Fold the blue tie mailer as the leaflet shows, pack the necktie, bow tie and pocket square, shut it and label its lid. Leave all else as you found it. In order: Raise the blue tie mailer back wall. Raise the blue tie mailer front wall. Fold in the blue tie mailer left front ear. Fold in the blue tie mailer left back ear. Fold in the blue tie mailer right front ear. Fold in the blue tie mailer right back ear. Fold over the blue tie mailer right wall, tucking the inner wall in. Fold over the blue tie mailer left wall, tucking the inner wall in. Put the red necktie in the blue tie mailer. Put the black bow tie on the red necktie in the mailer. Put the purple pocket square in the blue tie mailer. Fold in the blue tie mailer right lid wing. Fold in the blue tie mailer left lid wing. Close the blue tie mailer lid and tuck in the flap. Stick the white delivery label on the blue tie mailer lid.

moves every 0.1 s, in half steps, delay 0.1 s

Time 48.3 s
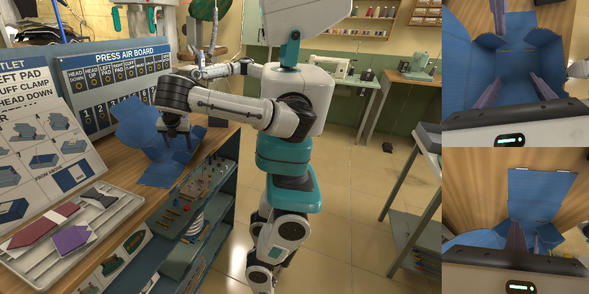C530 R454621510484583447598507481000e532560577 L455630478503588548600500493079e472541379

R529498551528430511500
R528498553528432511500
R526500552530432512500
R526504552530432512500
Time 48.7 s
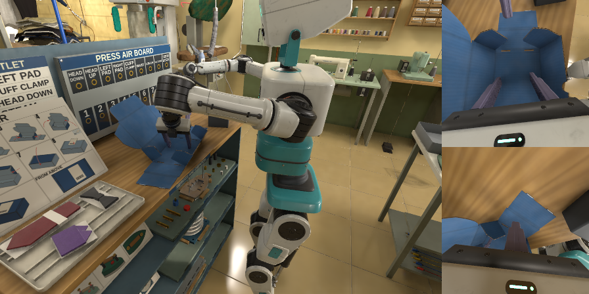C530 R460620522500592461592515536000e530557576 L455630478503588548600500493079e472541379

R526506552528432511500
R523510553528432511500
R523516551527432513500
R520524543525434512500e513490506
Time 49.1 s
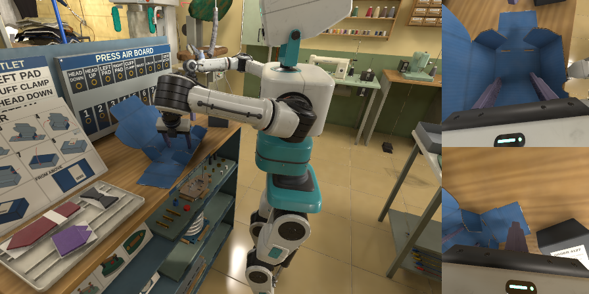C530 R465621532505598481564511576000e530555576 L455630478503588548600500493079e472541379

R515534534526436510500e507496503
R508532521521454508500
R502520510509478504500
hold
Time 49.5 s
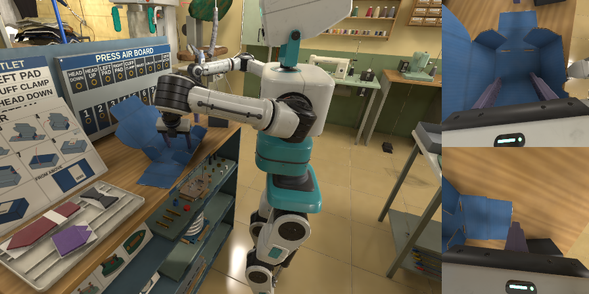C530 R469628539500600501522499597000e533555577 L455630478503588548600500493079e472542379

hold
R500506500501500498500
R499520497
R496532494
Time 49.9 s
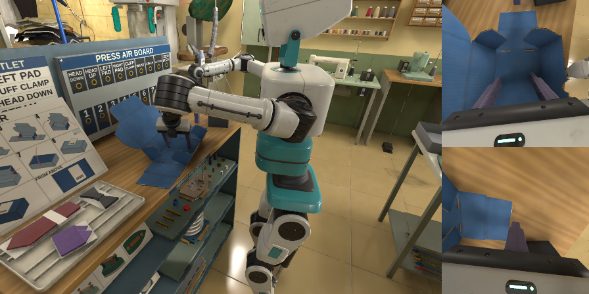C530 R469628539500600502521498598000e533555577 L455630478503588548600500493079e472542379

R494524488
R495510487
R497502492
R496502494
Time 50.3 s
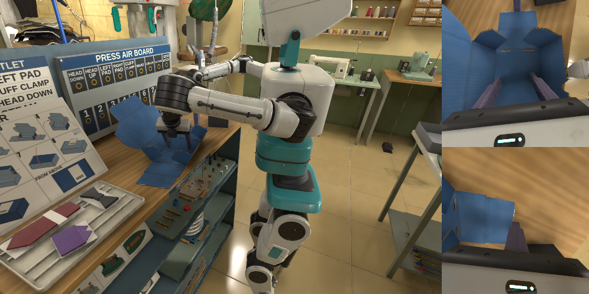C530 R469633538501600502521497598000e531557576 L455630478503588548600500493079e472541379

R496494494
R497484492
R496470489
R495460487497498501500
